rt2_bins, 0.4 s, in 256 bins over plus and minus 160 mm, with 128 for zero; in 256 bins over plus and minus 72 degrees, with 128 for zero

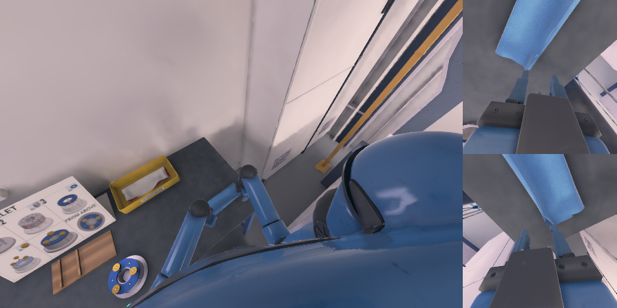R 391 -218 55, 0 5 -100, 99 -12 -1, 46. L 328 -2 55, 2 -4 -100, -75 -66 1, 45. Base. Camera 98 -28 906, 54 -22 -81, -38 -92 0

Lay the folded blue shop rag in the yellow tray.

0 135 129 132 130 130 102 129 135 130 132 125 128 153 132 128 128 128
